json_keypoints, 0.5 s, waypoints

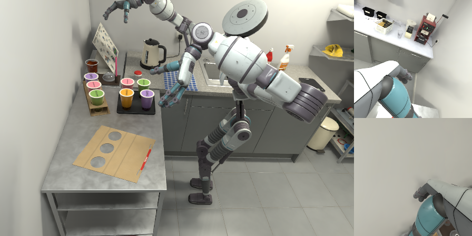R 811 -145 1434, 23 76 -61, 94 -33 -4, 119, tips 21 -14 152, 30 130 154, 6 130 155. L 464 596 1465, 78 6 -63, 39 -83 40, 119, tips 21 13 152, 30 -130 154, 6 -130 154. Base. Camera 416 1393 1978, -4 -77 -63, -99 -6 14
{"right": {"points": [783.1, -236.1, 1507.6, 745.4, -122.6, 1437.4, 876.6, -167.9, 1431.2], "thumb": [21.3, -13.6, 151.9], "index": [29.9, 129.6, 153.6], "middle": [5.7, 130.2, 154.5]}, "left": {"points": [370.4, 588.7, 1540.0, 490.5, 538.1, 1492.7, 436.5, 653.3, 1436.7], "thumb": [21.3, 13.5, 151.9], "index": [29.9, -129.6, 153.6], "middle": [5.8, -130.1, 154.5]}, "base": [0.0, 0.0, 0.000]}

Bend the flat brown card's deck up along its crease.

{"right": {"points": [781.4, -235.3, 1509.6, 743.8, -121.9, 1439.2, 875.1, -167.2, 1433.3]}, "left": {"points": [368.6, 589.5, 1540.7, 488.8, 538.9, 1493.7, 435.0, 654.0, 1437.4]}, "base": [-20.9, 79.7, 0.007]}
